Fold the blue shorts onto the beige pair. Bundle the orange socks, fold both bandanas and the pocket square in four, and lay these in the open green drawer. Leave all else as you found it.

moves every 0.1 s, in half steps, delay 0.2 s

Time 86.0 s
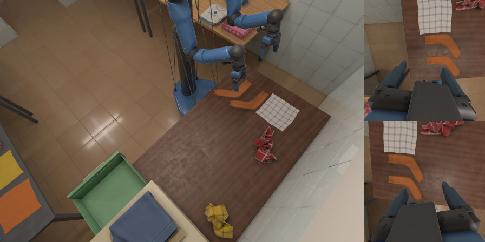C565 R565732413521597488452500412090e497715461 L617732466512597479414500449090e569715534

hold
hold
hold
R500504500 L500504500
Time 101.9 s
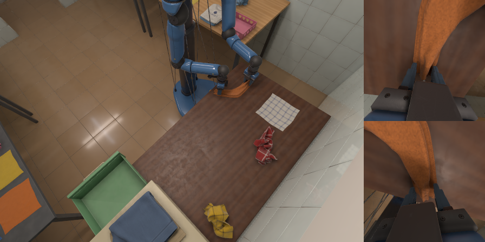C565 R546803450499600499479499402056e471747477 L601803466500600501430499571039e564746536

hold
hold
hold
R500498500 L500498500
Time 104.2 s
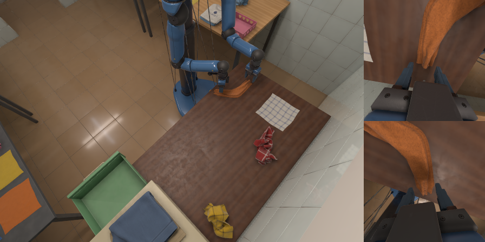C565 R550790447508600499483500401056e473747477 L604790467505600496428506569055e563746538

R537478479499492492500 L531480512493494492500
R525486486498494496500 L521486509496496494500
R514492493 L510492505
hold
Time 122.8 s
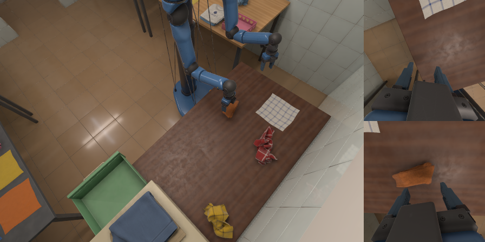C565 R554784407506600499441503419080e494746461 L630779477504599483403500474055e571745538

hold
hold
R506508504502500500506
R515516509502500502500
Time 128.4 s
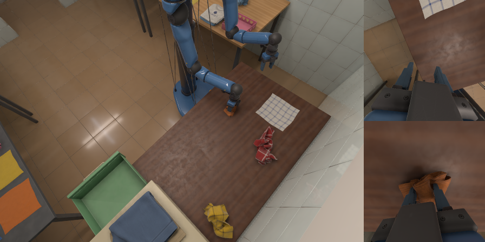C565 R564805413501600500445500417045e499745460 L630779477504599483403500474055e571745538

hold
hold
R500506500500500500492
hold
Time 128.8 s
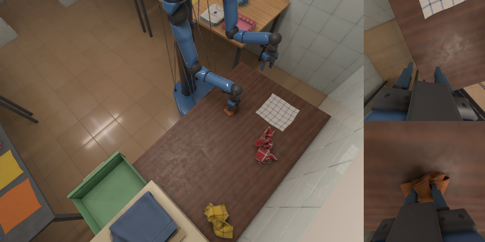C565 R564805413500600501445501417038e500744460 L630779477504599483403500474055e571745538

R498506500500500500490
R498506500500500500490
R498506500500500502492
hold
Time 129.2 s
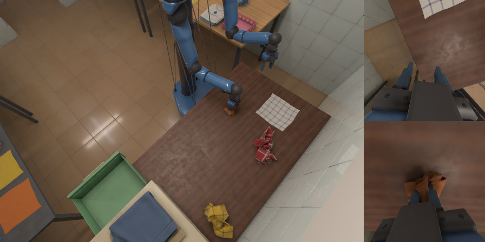C565 R564805413501600501445501417022e499744460 L630779477504599483403500474055e571745538

R498506500500500500491
hold
R498506502500500500493
R498508502500500502493
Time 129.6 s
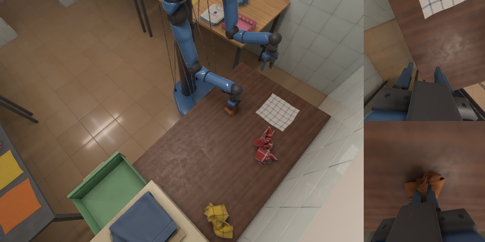C565 R564805413501600501444501417015e499745460 L630779477504599483403500474055e571745538

R498506500500500502493
R498506500
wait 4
R498504500 L502496500
R498494500e498486500 L502486500e500486500
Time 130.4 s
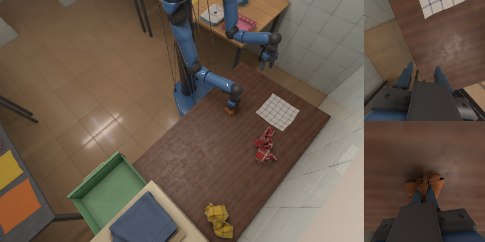C565 R564805413500600500444500417014e500744460 L630779477504599483403500474055e571745538

R498478500e498470500 L500472498e498470502
R500462500e500460500 L500458500e498460500
R500448500e500460500 L498448502e502458500
R500448500e498460500 L498448500e502458498
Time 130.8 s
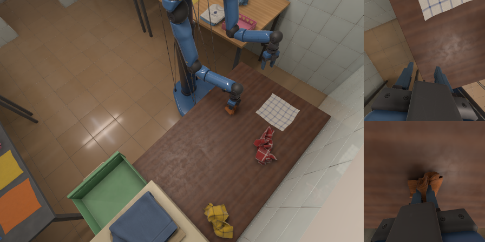C565 R564800413500600501444500417014e499739460 L630773477504599483403500474055e571740538

R500456502e498460500 L500458500e500460500
R500460500e498460500 L500462500e498460502
R500462500e500460500 L500462500e498460502
R500460500e500460500 L500460500e498460500
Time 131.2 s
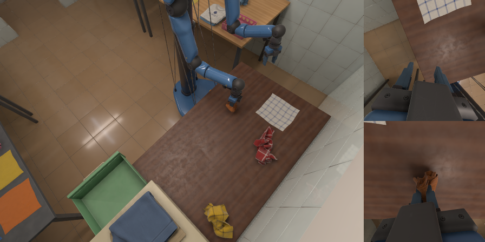C565 R564790413500600501444500417014e499730460 L630762477504599483403500474055e571731537

R500460500e498460500 L500460500e500460500
R500460500e498460500 L500460500e500460500
R498460500e498460500 L500462500e498460502
R500466500e498460500 L500468500e496460502
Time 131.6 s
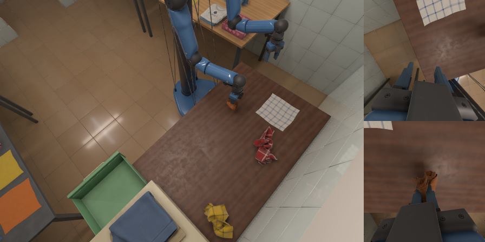C565 R564781413500600501444500417014e499721460 L630754477504599483403500474055e571722537

R500482500e500468500 L498480500e496468504
R500494500
L500500500
hold
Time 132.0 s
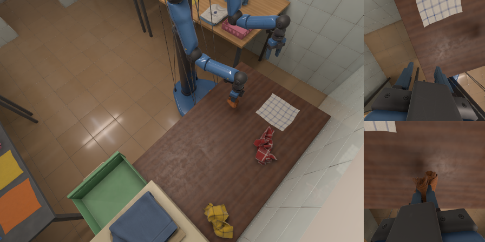C565 R564776413500600501444500417014e500715460 L630749477504599483403500474055e571716538

hold
hold
hold
R496482500496500498500
R488464499492504499500
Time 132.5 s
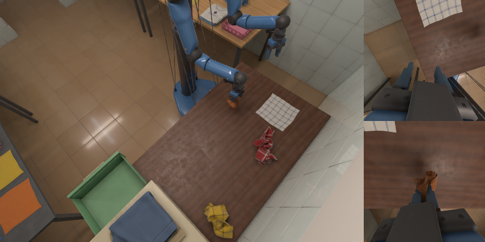C565 R564776413500600501444500417014e499715460 L630749477504599483403500474055e571716538

R476448496490506499500
R463438493488508501500
R451438491484510501500
R445444488482512501500
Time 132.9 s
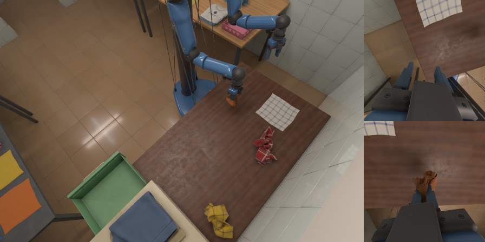C565 R559766412501600493441495419014e495716463 L630749477504599483403500474055e571716538

R437452484480514503500
R433458483480516505500
R428464481482514505500
R430468481484512503500
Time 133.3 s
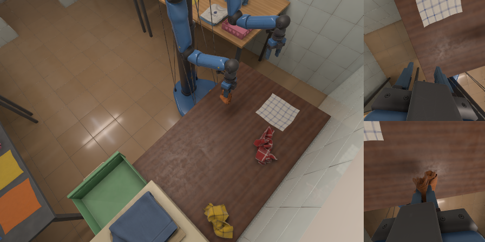C565 R545755409498598480433483427014e486718469 L630749477504599483403500474055e571716538

R443476486486512503500
R457484489490508503500
R477494494494504502500
R494498498
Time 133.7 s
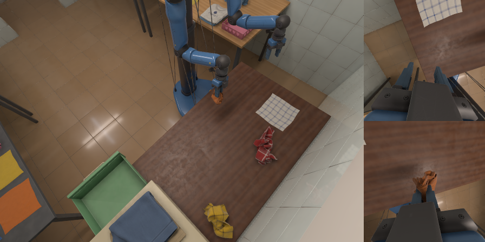C565 R533750406495595471429476434014e480718474 L630749477504599483403500474055e571716538

hold
hold
hold
hold
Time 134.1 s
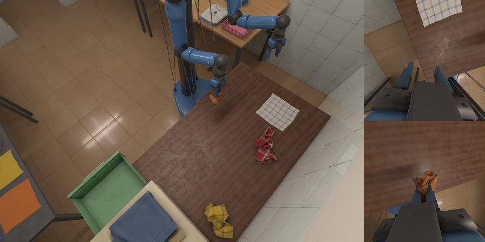C565 R532749405494595470428475435014e480718475 L630749477504599483403500474055e571716538

hold
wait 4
B500498500
B500495500
B500491500
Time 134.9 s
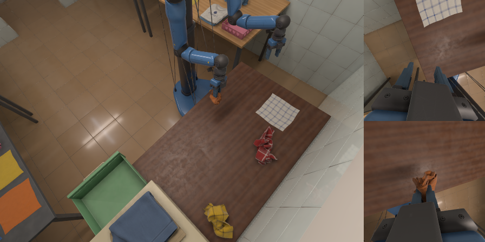C565 R532749405494595470428475435014e479718475 L630749477504599483403500474055e571716538

B500487500
B499482500
B499479500
B499476499
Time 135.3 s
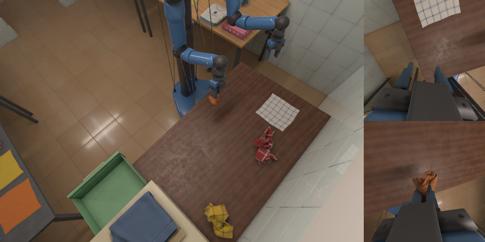C565 R529749403494595470428475435014e476718471 L627749474504599483403499474055e567716534

L498498500 B500473499
B500469500
B499466500
B499463500
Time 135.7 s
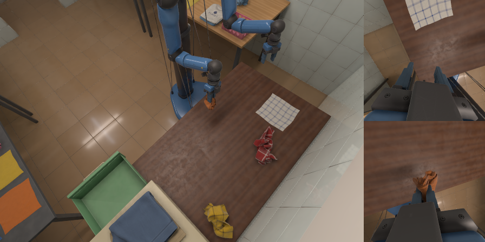C565 R521749395494595470428475435014e467718463 L618749466504599483403500475055e558716525

B499459499
B499456499
B499454499
B499452500
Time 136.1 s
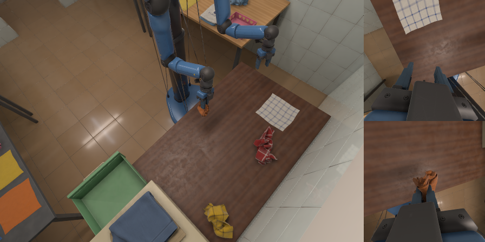C565 R508749383494595470428475435014e454718450 L606749454504599483403499475055e546716513

B499450500
B499448500
B499445499
B499443499
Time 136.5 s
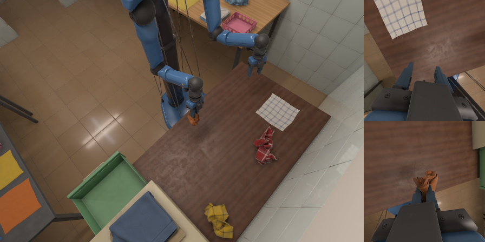C565 R493749368494595470428475435014e438718435 L591749439504599483403500475055e530716498

B499442499
B499441499
B498439499
B498439500
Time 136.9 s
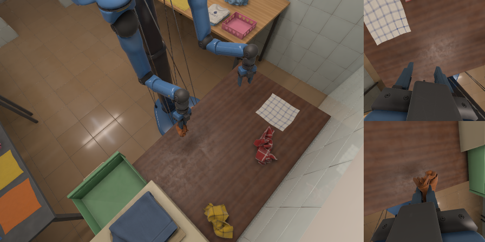C565 R474749350494595470428475435014e420718417 L572749421504599483403500475055e512716480

B499438500
B499438499
B499437499
B499438499
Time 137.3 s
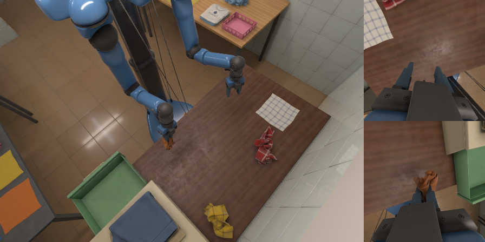C565 R454749331494595470428475436014e400718398 L553749402504599483403500475055e492716460

B499437499
B498438499
B498439500
B499441500
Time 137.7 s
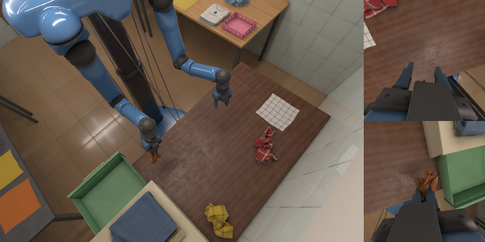C565 R434750312494595470428475436014e380718379 L533749382504599483403500476055e472716441

B499441499
B499443499
B499444499
B499446500
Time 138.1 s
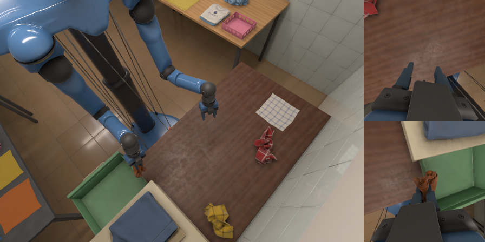C565 R415749294493595470427475436014e361718361 L513749364504599483403500476055e453716423

B499448500
B499451499
B498453499
B498455500
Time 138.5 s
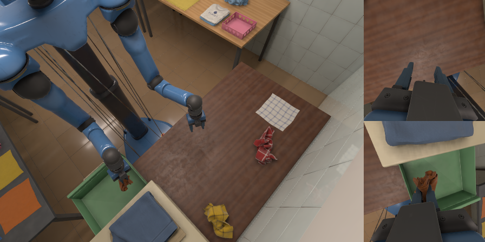C565 R398750277494595470427475436014e344718345 L496749347504599484403500476055e436716407

B499458500
B500462499
B500465499
B499467500
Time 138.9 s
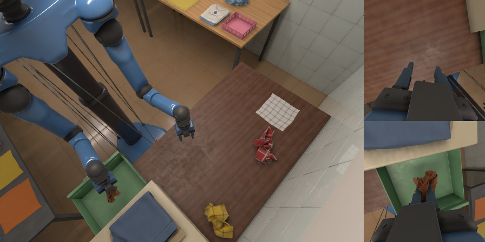C565 R383749264494595470427475436014e331718333 L482749334504599483403500476055e423716394

B499470500
B499474500
B500478499
B500481500
